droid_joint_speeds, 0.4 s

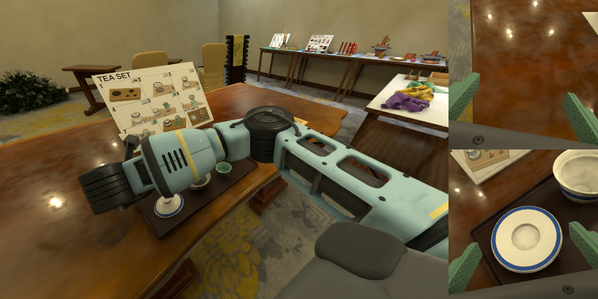R joints 126 10 -97 93 -140 96 103, 642 -36 815, 74 -26 -62, -33 -94 1, 110. L joints 99 79 -44 128 -116 65 38, 557 349 937, 79 -13 -60, -20 -98 -4, 105. Torso joints 250. Base. Head -33 38. Camera 233 -47 1162, 66 -43 -61, -55 -84 0

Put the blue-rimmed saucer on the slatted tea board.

[-0.07, 0.01, -0.10, -0.14, -0.08, -0.18, 0.01, 0.00, -0.01, 0.00, -0.01, 0.00, -0.01, -0.01, 0.00, 0.05, 0.004, 0.000, 0.000, 0.000, 0.00, 0.00]
